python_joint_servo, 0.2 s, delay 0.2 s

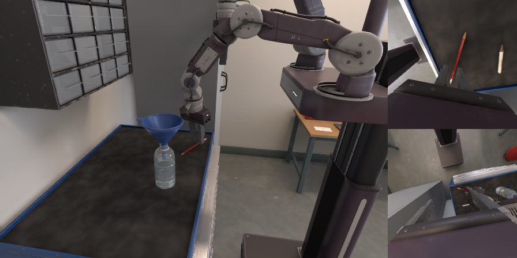R joints -22 18 93 0 68 22, 404 -52 1302, 0 0 -100, 0 100 0, 110. L joints -12 69 74 17 41 -118, 483 45 995, -9 -17 -98, 89 -46 0, 26. Torso joints 899. Camera 372 878 1435, 14 -90 -42, -99 -16 1
right.servo_j([-0.378, 0.322, 1.628, -0.001, 1.192, 0.378])
right.gripper.move(0.110)
left.servo_j([-0.217, 1.212, 1.293, 0.290, 0.711, -2.064])
left.gripper.move(0.026)
torso.move(0.899)

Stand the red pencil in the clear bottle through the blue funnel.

right.servo_j([-0.377, 0.323, 1.627, -0.001, 1.192, 0.378])
left.servo_j([-0.200, 1.245, 1.217, 0.474, 0.851, -2.207])
